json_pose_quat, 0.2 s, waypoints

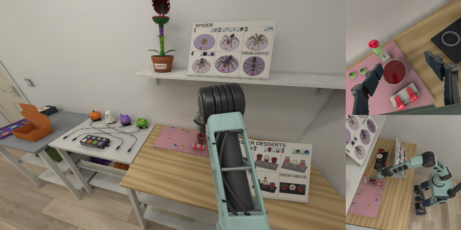R 709 -56 145, 58 -32 -75, -48 -88 0, 100. Base. Head 5 31. Camera 10 142 696, 85 7 -52, 9 -100 0
{"arm": {"position": [0.709, -0.056, 0.145], "rotation": [0.088, 0.905, -0.232, 0.344], "gripper": 0.100}, "base": [0.000, 0.000, 0.000], "head": [0.086, 0.543]}

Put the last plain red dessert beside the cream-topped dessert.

{"arm": {"position": [0.715, -0.023, 0.132], "rotation": [0.081, 0.910, -0.212, 0.346]}, "head": [0.085, 0.541]}
